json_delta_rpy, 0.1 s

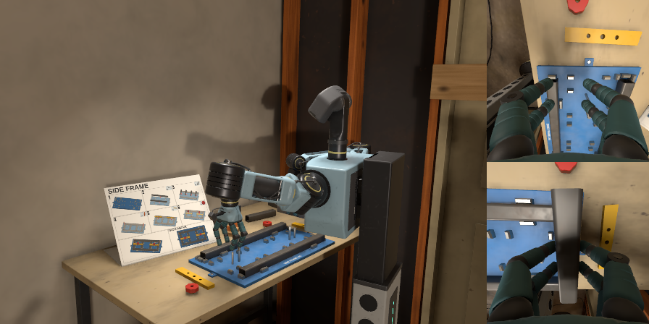R 334 -292 958, 0 -1 -100, -17 -99 1, 25, tips 18 -21 130, 19 21 131, -19 21 131, -19 -21 130. L 337 220 982, 0 0 -100, 98 -20 0, 42, tips 18 29 131, 19 -29 131, -19 -29 131, -19 30 131. Base. Camera -427 1378 1531, 51 -84 -19, -85 -52 1

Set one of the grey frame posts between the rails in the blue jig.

{"right": {"position": {"x": 1.8, "y": 24.3, "z": 0.6}, "rotation": {"roll": 0.0, "pitch": 0.0, "yaw": -0.5}, "grip": 0.09}}
